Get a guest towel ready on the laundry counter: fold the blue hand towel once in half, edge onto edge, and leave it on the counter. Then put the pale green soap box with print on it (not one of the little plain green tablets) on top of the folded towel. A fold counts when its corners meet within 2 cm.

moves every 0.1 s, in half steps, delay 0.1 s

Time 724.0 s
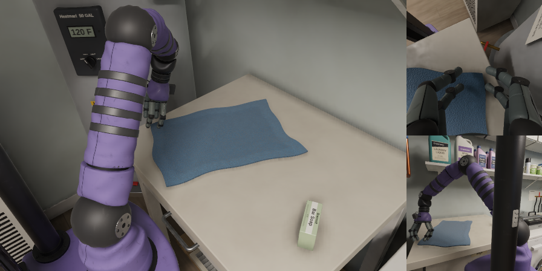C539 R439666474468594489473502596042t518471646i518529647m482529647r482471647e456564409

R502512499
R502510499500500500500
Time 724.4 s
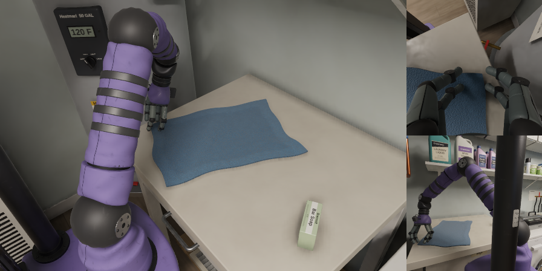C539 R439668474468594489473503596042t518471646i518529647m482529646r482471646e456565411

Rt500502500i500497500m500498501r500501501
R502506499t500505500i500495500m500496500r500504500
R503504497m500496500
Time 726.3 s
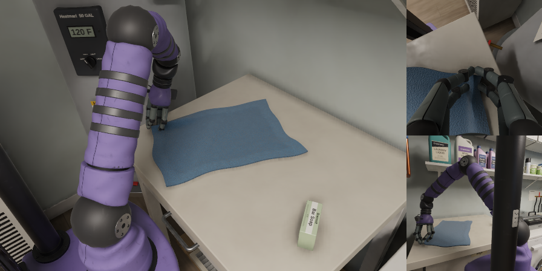C539 R440668471468594489473503596000t518495648i518508648m482514648r482484646e456564408

R501504496t500504498i500494497m500493497r500503499
R501504496t500508496i500488494m500489495r500509498
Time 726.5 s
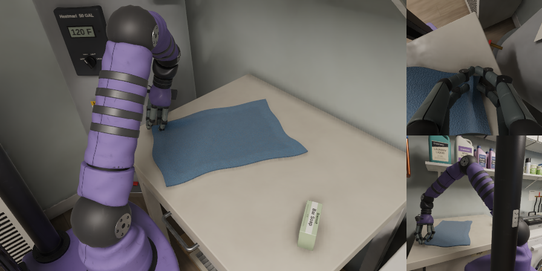C539 R440668470468594489473503596000t518495648i518508649m482511647r482484645e456563408

R501502496t500509495i500486493m500488495r500511497
R501502496t500509496r500508498
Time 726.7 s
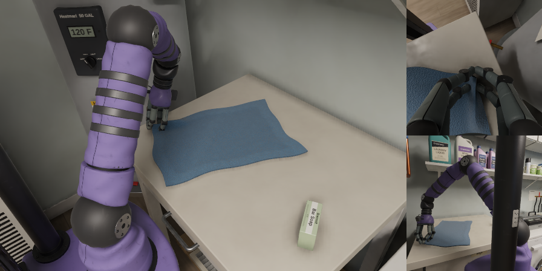C539 R440668470468594489473503596000t518496647i518507648m482508646r482487645e456563408

R501500496
hold
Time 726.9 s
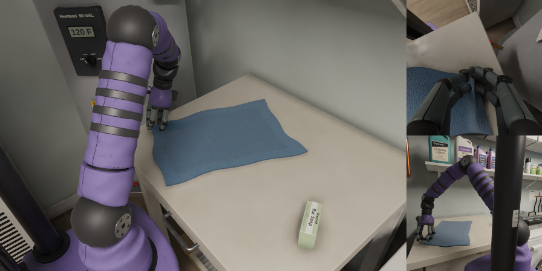C539 R440668470468594489473503596000t518496647i518507648m482508646r482488645e456563408

R499500496
R501498496
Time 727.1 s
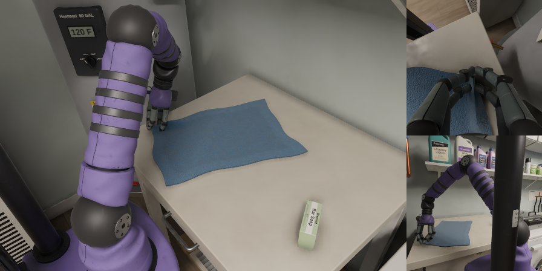C539 R440668469468594489473503596000t518496647i518507648m482508646r482488645e457563407

hold
R499500498
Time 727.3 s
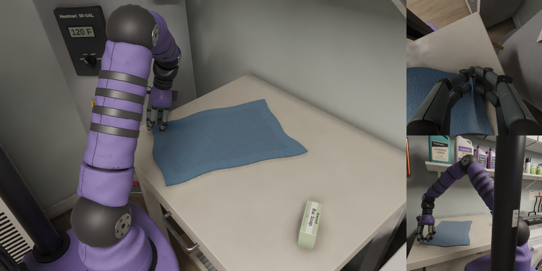C539 R441668469468594489473503596000t518496647i518507648m482508646r482488645e457563407

hold
hold
R500482494
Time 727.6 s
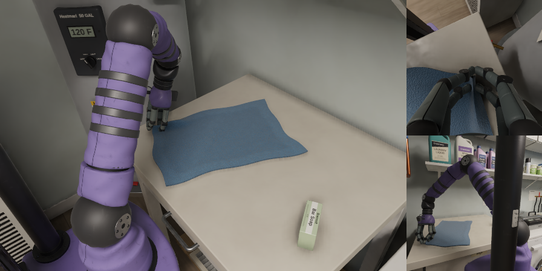C539 R441668469468594489473502596000t518496647i518507648m482508646r482488645e457563407

R502462485
R507448465
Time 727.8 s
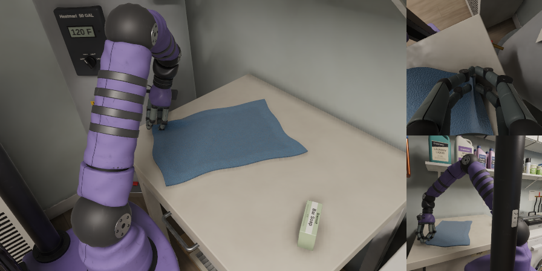C539 R441665468468594489473503596000t518496647i518507648m482508646r482488645e456562406

R510444447
R513450430
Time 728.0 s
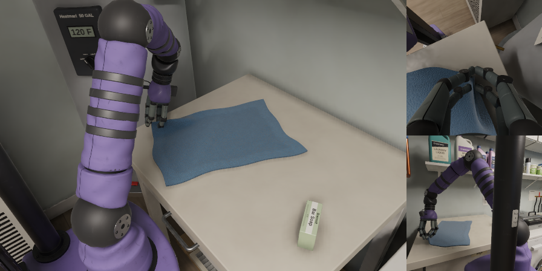C539 R442659463468594489473502596000t518496647i518507648m482508646r482488645e455558401

R516462417501500502500
R519474412
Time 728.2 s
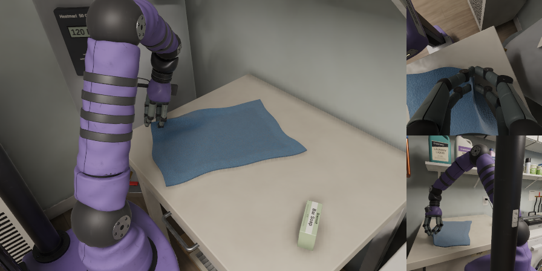C539 R443654455468594489473502596000t518496647i518507648m482508646r482488645e454554393

R520482409500500500500
R518492408500500500500
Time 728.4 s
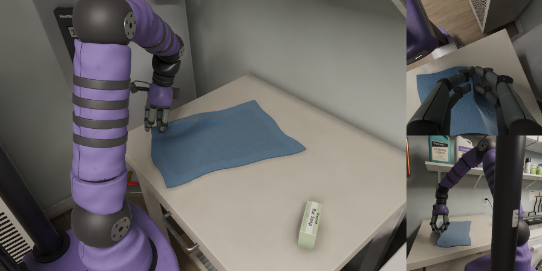C539 R446652445467594490474501596000t518496647i518507648m482508646r482488645e452549385

R518502408
R518516410500500500500
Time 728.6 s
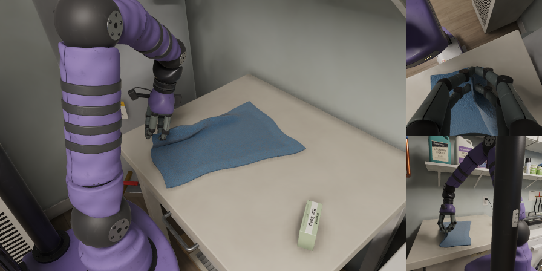C539 R448651435467594490474501596000t518496647i518507648m482508646r482488645e449546377

R517526414
R516538425500500500500
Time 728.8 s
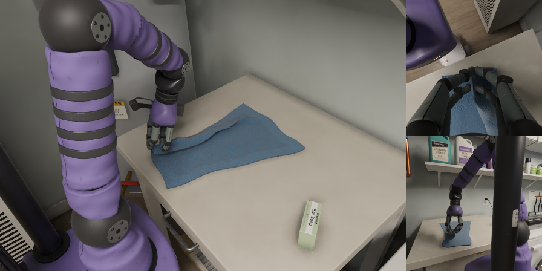C539 R450654425467594491474500597000t518496647i518507648m482508646r482488645e446544371

R512546440
R507546465500500500500
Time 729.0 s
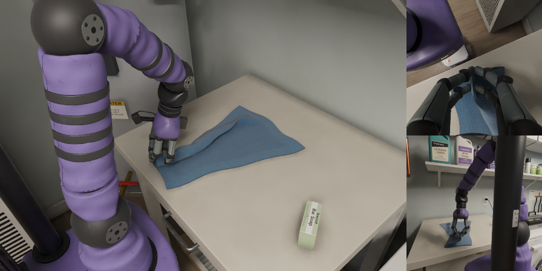C539 R452658417467594491474500597000t518496647i518507648m482508646r482488645e445544368

R503538482
R500520494
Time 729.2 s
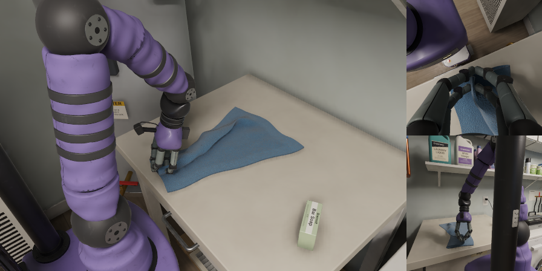C539 R453664414467594491474500597000t518496647i518507648m482507646r482487645e447544369

hold
Rr500507498
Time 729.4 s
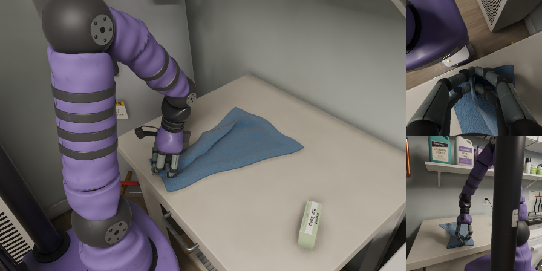C539 R453665414467594491474500597000t518496647i518507648m482507646r482487645e447544370

hold
Rt500508496i500487494
Rt500500498i500495496m500499498r500501499
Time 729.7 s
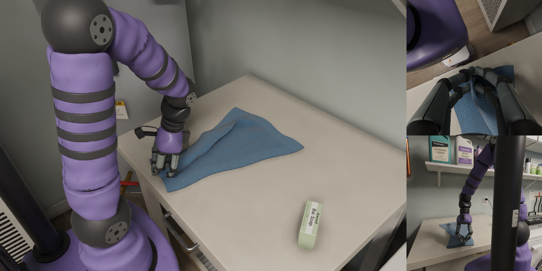C539 R452665414467594491474500597000t518496647i518507648m482507646r482487645e447544370

R500498500t500486500i500510499m500512501r500491501
Rt500480499i500521499m500520501r500484501
R500498500t500479500i500521500m500520501r500484501
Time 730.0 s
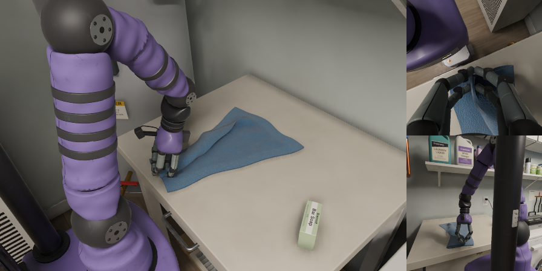C539 R452665414467594491474500597000t518492647i518508646m482509645r482486645e447544370

R500496500r500490501
R500492500
